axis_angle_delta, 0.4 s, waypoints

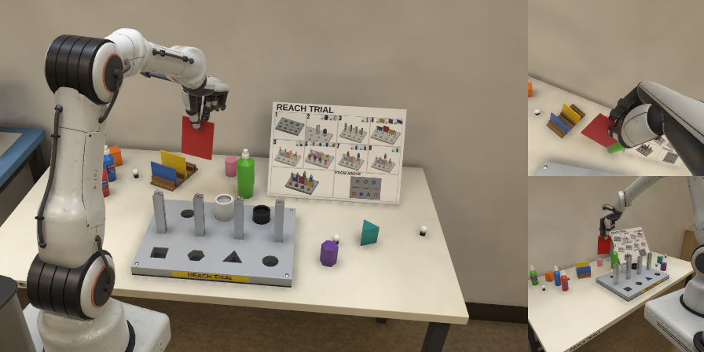R 754 69 1039, 11 9 -99, 99 2 11, 0, tips 22 56 176, 34 74 178, 10 75 177, -14 61 80, -31 60 72. Base. Camera -450 -491 1736, 80 24 -56, 30 -95 2

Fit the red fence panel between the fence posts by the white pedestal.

position: -10.7 -9.4 3.2; rotation: 0.47 0.14 0.87 8.9; thumb: 0.4 3.1 -1.4; index: -0.4 -1.6 -0.7; middle: -0.2 -1.4 -0.7; ring: 0.0 0.0 0.0; little: 0.0 0.0 0.0
base: 0.0 0.0 0.0
